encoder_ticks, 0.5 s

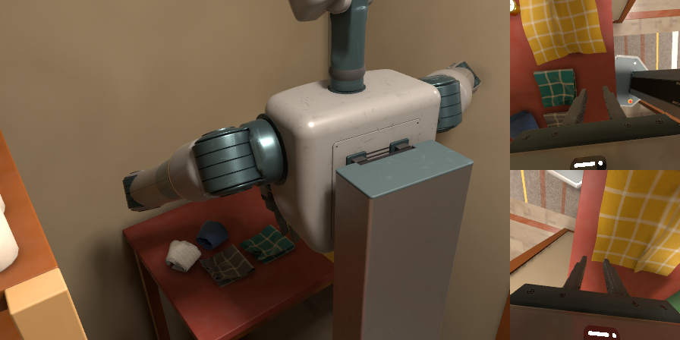R joints 73 56 -122 126 -131 77 -24, 385 -372 67, 1 -28 -96, 95 29 -8, 40. L joints 59 20 -94 129 -124 87 31, 341 -18 138, -3 -16 -99, -97 -22 6, 39. Torso joints 875. Base. Camera -601 459 980, 80 -33 -50, -41 -91 -7
2882,2683,660,3477,555,2927,1777,40,2715,2274,974,3513,636,3041,2398,39,875,0,0,2048

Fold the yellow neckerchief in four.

2881,2683,661,3478,553,2928,1782,40,2647,2159,940,3409,511,3009,2448,39,874,0,0,2048
